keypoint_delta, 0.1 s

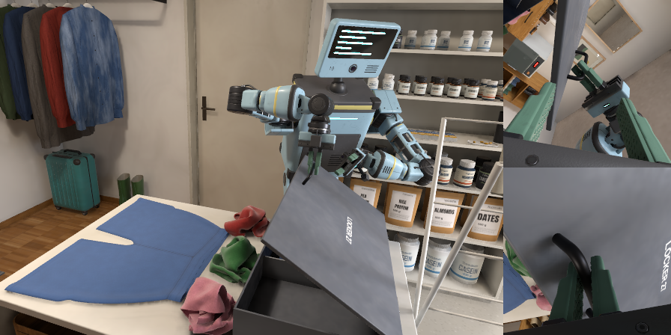R 211 370 990, -8 97 -25, 95 0 -30, 10. L 363 411 1162, -52 -12 -85, 50 -85 -18, 63. Base. Camera 1467, 1 35 94, 100 -4 0

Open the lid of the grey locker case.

R497497500504499497495499500 L476508507499504500504496498 B500500500
